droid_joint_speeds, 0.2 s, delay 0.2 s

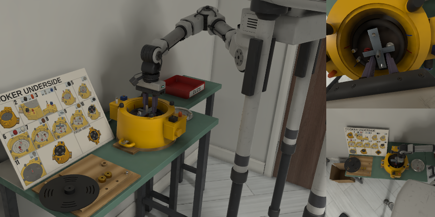R joints 25 103 -100 130 -86 74 -2, 528 228 876, 0 0 -100, 96 27 0, 31. Torso joints 642. Base. Camera -461 1044 1447, 68 -61 -41, -65 -76 4

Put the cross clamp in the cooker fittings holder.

[0.00, 0.00, 0.00, 0.00, 0.00, 0.00, 0.00, 1.00, 0.000, 0.000, 0.000, 0.00]
